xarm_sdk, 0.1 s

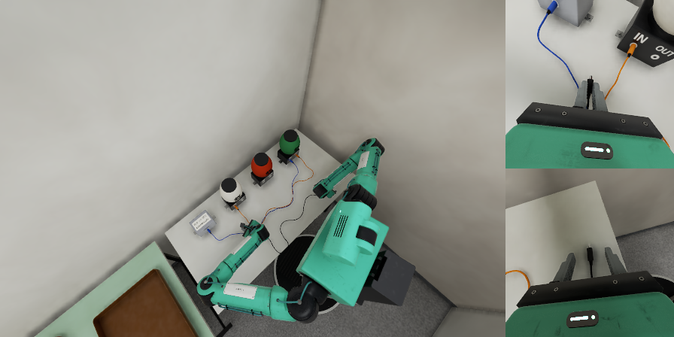R 195 -459 795, -22 -63 -74, -95 32 0, 58. L 510 101 834, 61 7 -79, 11 -99 0, 11. Base. Camera 210 264 2202, 32 -34 -88, -81 -59 -7
right.set_servo_cartesian([194.8, -459.2, 795.3, 180.0, -42.1, -108.9])
right.set_gripper_position(451)
left.set_servo_cartesian([509.8, 101.2, 833.9, -179.7, -38.2, 6.0])
left.set_gripper_position(82)
base.move(0.0, 0.0, 0.0)

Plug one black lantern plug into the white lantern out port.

left.set_servo_cartesian([527.2, 47.6, 827.8, -179.7, -40.3, -2.0])
left.set_gripper_position(1)
base.move(0.1, 0.0, 0.0)
